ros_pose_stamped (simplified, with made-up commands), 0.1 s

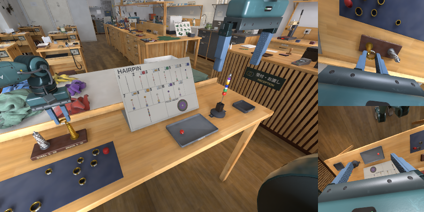R 348 -332 371, 0 0 -100, 0 100 0, 110. L 608 178 132, 0 0 -100, -15 99 0, 26. Base. Camera 111 -32 476, 76 -29 -59, -36 -93 0
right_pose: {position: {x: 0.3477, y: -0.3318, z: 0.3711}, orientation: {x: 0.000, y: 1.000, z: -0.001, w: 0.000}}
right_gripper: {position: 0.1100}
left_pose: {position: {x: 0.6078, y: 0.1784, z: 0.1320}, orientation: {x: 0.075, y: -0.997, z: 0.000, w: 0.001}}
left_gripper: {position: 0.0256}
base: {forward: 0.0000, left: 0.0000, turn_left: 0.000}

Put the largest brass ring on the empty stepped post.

right_pose: {position: {x: 0.3476, y: -0.3318, z: 0.3711}, orientation: {x: 0.000, y: 1.000, z: 0.000, w: 0.000}}
left_pose: {position: {x: 0.6219, y: 0.1764, z: 0.1309}, orientation: {x: 0.075, y: -0.997, z: -0.001, w: -0.003}}
left_gripper: {position: 0.0178}
base: {forward: -0.0001, left: 0.0002, turn_left: 0.000}
